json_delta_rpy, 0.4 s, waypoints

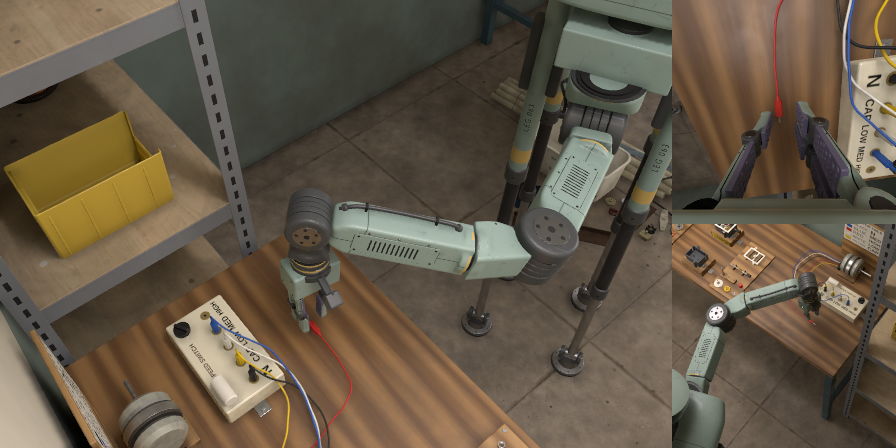R 775 -309 69, 5 -4 -100, 87 -50 6, 28. Camera 1270 64 1042, -54 -34 -77, -49 87 -4

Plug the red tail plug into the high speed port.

{"arm": {"position": {"x": 0.6, "y": 10.7, "z": -48.6}, "rotation": {"roll": -2.0, "pitch": 5.1, "yaw": 3.5}}}
